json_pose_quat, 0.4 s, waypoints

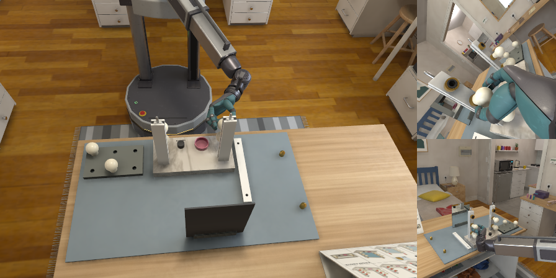R 808 263 165, 99 13 -6, 12 -99 -8, 45, tips 15 17 122, 24 77 123, 6 77 123, -9 31 79, -18 32 70. Base. Camera 1414 148 973, -56 6 -83, 4 100 5
{"arm": {"position": [0.808, 0.263, 0.165], "rotation": [0.070, -0.727, -0.020, -0.682], "gripper": 0.045, "thumb": [0.015, 0.017, 0.122], "index": [0.024, 0.077, 0.123], "middle": [0.006, 0.077, 0.123], "ring": [-0.009, 0.031, 0.079], "little": [-0.018, 0.032, 0.070]}, "base": [0.000, 0.000, 0.000]}

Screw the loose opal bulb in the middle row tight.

{"arm": {"gripper": 0.038, "thumb": [0.015, 0.015, 0.122], "index": [0.024, 0.068, 0.123], "middle": [0.006, 0.067, 0.123], "ring": [-0.009, 0.031, 0.077], "little": [-0.017, 0.032, 0.070]}}
